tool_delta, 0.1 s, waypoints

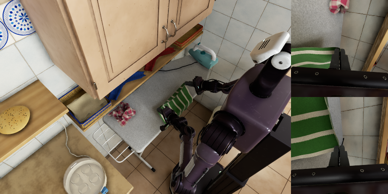R 275 1122 922, -72 46 52, -34 -89 31, 2. L 70 1122 701, -53 45 72, -33 -89 31, 2. Base. Camera 2140, -1 81 58, 100 2 0

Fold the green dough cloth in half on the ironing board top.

R497498527501500500499 L505498526501500500499 B500499500
